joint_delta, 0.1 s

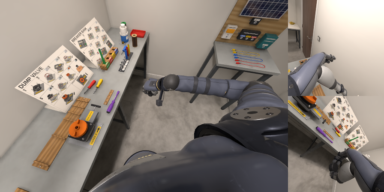R joints 31 61 -58 124 32 -54 17, 457 -212 1047, 18 -19 -97, 73 69 0, 26, tips 16 25 125, 24 66 125, 6 66 125, -10 43 56, -22 41 51. L joints -1 139 22 138 -97 102 13, 397 405 1464, 74 40 -54, 48 -88 0, 96, tips 15 12 123, 21 -106 124, 4 -106 125, -13 -107 122, -28 -104 102. Torso joints 915. Base. Head -22 57. Camera 115 -27 1613, 50 -21 -84, -38 -92 0

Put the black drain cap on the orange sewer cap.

R501501499499504504494485t501513497i499494498m500494498r500500500l500500500 L501499499502500501500500 B500500572 E501499
